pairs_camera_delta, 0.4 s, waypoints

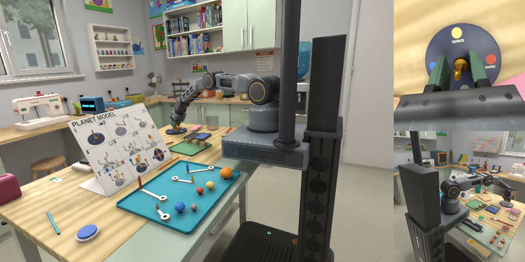R -149 -46 1547, -32 75 58, 67 -25 70, 34. Base. Camera 437, -8 -96 -28

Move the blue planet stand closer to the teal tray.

position x=-2 y=+2 z=+2 rotation rx=+0.2 ry=+0.1 rz=-0.4 grip=-34 | base forward=+0 left=+0 turn_left=+0.0
